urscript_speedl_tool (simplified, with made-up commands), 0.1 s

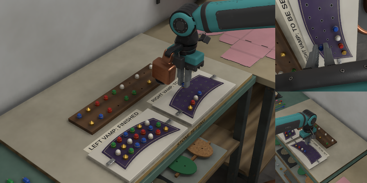R 131 767 1104, 0 100 -1, 77 0 -64, 13. Camera 1648, -2 59 81, 100 3 0

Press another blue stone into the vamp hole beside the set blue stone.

speedl(in_tool([0.101, 0.079, 0.018, 0.00, 0.00, 0.00]), a=5)
rq_move(255)
